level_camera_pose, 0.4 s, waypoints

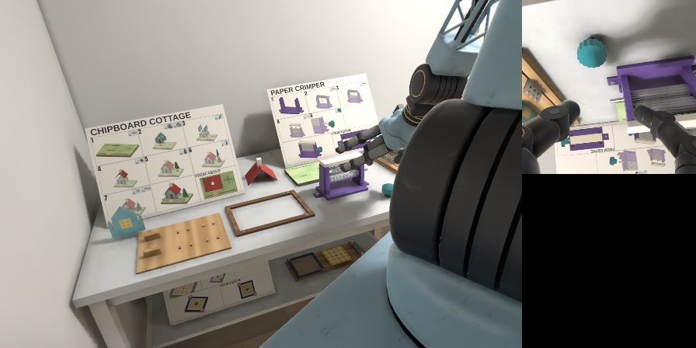R 310 395 829, -15 83 54, -99 -10 -13, 61, tips 0 -46 176, 30 125 157, 0 39 178, -30 125 157. Camera 513, -4 44 90, 100 10 0
R578599457485583554401490487061t500500500i500500500m500500500r500500500

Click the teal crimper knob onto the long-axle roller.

R582608454477579557405496468056t500505500i500500499r500500501
